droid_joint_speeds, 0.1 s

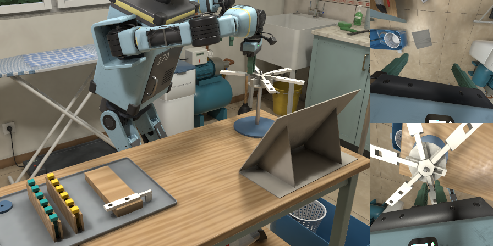R joints 123 4 -94 85 -77 87 79, 454 55 256, 0 1 -100, 2 -100 -1, 19. L joints 112 129 -80 133 -83 99 -126, 162 539 238, 0 0 -100, -77 64 0, 110. Torso joints 458. Base. Camera 910 -1512 770, -39 82 -42, 90 43 0

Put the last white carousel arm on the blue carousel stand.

[0.12, 0.61, 0.13, 0.61, 0.09, 0.13, -0.18, 0.83, 0.00, -0.01, 0.01, 0.02, 0.01, 0.01, 0.03, 0.00, 0.000, 0.000, 0.000, 0.00]
